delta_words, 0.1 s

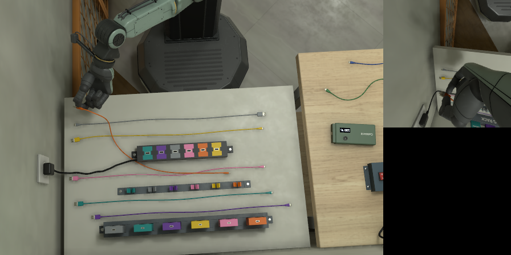R -346 1280 317, -48 5 -88, 10 100 0, 1, tips 24 42 129, 24 70 130, 8 54 77, -14 51 68. Base. Camera 2269, 0 98 20, 100 0 0

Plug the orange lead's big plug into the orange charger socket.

R close 1t501503499i501497498m500500500r500500500 B500500500
